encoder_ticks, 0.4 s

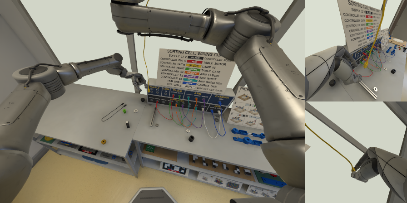R joints 105 32 -68 97 17 -96 -5, 718 -12 1530, 71 -70 1, 70 71 1, 0, tips 17 40 135, 17 61 136, 7 48 68, -11 47 60. L joints 82 42 -77 66 138 -53 -10, 723 48 1071, -47 -45 -76, -70 72 1, 17, tips 15 -27 134, 17 -74 135, 7 -47 80, -11 -43 71. Torso joints 801. Base. Camera 140 -1 1503, 72 -3 -70, -3 -100 0
3239,2413,1274,3150,2246,951,1986,0,17,40,135,17,61,136,7,48,68,-11,47,60,2976,2525,1167,2804,3621,1450,1933,17,15,-27,134,17,-74,135,7,-47,80,-11,-43,71,801,0,0,2048

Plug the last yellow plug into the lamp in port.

3239,2413,1274,3150,2246,951,1986,0,23,57,129,20,43,130,7,48,68,-11,47,60,2974,2449,1217,2702,3616,1323,1842,18,15,-27,134,16,-74,135,7,-47,80,-11,-43,72,801,0,0,2048
